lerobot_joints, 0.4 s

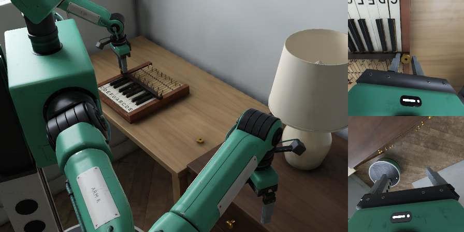R joints 18 87 -5 120 -86 103 -149, 416 -479 1058, 0 0 -100, 0 -100 0, 110. L joints 40 103 -71 119 -96 59 29, 338 554 857, 1 -1 -100, -15 99 -1, 33. Torso joints 637. Base. Camera 61 -1060 1824, 23 76 -61, 94 -33 -5
{"right_j1.pos": 18.3, "right_j2.pos": 87.0, "right_j3.pos": -4.8, "right_j4.pos": 120.2, "right_j5.pos": -85.6, "right_j6.pos": 103.2, "right_j7.pos": -148.7, "right_grip.pos": 100, "left_j1.pos": 40.2, "left_j2.pos": 102.9, "left_j3.pos": -70.6, "left_j4.pos": 119.2, "left_j5.pos": -95.7, "left_j6.pos": 58.8, "left_j7.pos": 28.6, "left_grip.pos": 30, "t1.pos": 637.4, "forward.pos": 0.0, "left.pos": 0.0, "turn_left.pos": 0.0}

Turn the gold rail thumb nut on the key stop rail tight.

{"right_j1.pos": 17.9, "right_j2.pos": 87.2, "right_j3.pos": -4.8, "right_j4.pos": 120.3, "right_j5.pos": -85.6, "right_j6.pos": 102.7, "right_j7.pos": -148.7, "right_grip.pos": 100, "left_j1.pos": 40.9, "left_j2.pos": 102.7, "left_j3.pos": -71.4, "left_j4.pos": 119.2, "left_j5.pos": -96.1, "left_j6.pos": 58.9, "left_j7.pos": 79.5, "left_grip.pos": 30, "t1.pos": 638.7, "forward.pos": 0.0, "left.pos": 0.0, "turn_left.pos": 0.0}
